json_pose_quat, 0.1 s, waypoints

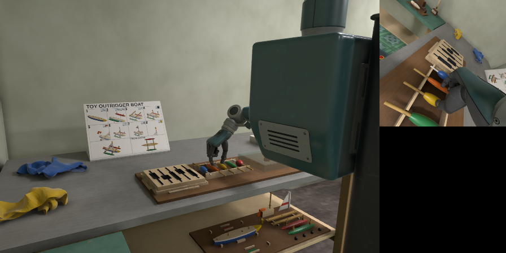R 588 -194 56, 1 2 -100, 9 100 2, 21, tips 12 21 125, 15 69 125, 6 43 74, -10 40 66, -22 39 59. Base. Camera -253 473 422, 83 -52 -20, -53 -85 1
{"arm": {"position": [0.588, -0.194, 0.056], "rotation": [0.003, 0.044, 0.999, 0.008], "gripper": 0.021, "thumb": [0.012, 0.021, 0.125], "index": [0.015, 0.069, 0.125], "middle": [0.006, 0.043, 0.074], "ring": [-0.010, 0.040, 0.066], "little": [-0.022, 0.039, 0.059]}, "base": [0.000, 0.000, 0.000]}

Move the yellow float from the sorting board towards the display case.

{"arm": {"position": [0.582, -0.191, 0.033], "rotation": [-0.005, 0.041, 0.999, 0.006], "gripper": 0.006, "thumb": [0.020, 0.036, 0.122], "index": [0.015, 0.071, 0.126], "little": [-0.021, 0.040, 0.059]}, "base": [0.000, 0.000, 0.001]}
